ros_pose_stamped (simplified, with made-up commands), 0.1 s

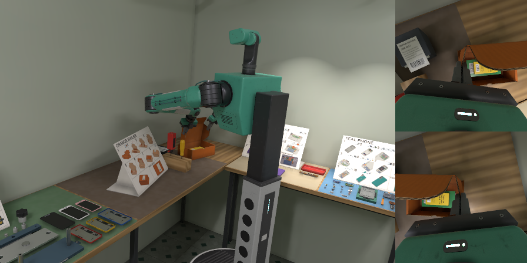R 609 -281 181, 46 8 -88, 23 -97 3, 2. L 606 -51 180, 46 -8 -88, -22 -98 -3, 2. Base. Camera -1084 1370 801, 71 -65 -26, -66 -75 7
right_pose: {position: {x: 0.6087, y: -0.2813, z: 0.1814}, orientation: {x: -0.964, y: -0.114, z: -0.241, w: 0.015}}
right_gripper: {position: 0.0019}
left_pose: {position: {x: 0.6062, y: -0.0510, z: 0.1798}, orientation: {x: 0.964, y: -0.111, z: 0.242, w: 0.013}}
left_gripper: {position: 0.0019}
base: {forward: 0.0000, left: 0.0000, turn_left: 0.000}

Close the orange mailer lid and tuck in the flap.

right_pose: {position: {x: 0.5961, y: -0.2693, z: 0.1686}, orientation: {x: -0.958, y: 0.010, z: -0.287, w: 0.004}}
right_gripper: {position: 0.0004}
left_pose: {position: {x: 0.5923, y: -0.0650, z: 0.1672}, orientation: {x: 0.957, y: 0.009, z: 0.288, w: 0.004}}
left_gripper: {position: 0.0000}
base: {forward: -0.0001, left: -0.0002, turn_left: -0.001}
